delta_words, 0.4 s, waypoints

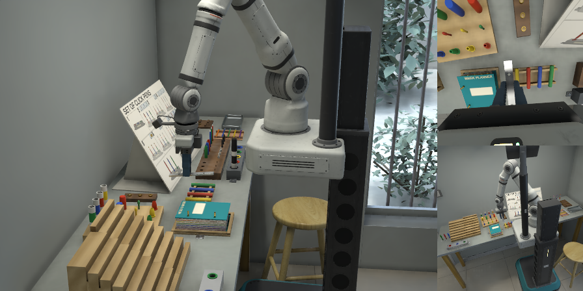R -97 629 1631, -1 100 0, 11 0 99, 16. Base. Camera 1531, 0 32 95, 100 0 0

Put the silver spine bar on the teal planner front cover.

R right 19 down 27 near 122 cw 1 close 6 B500500500
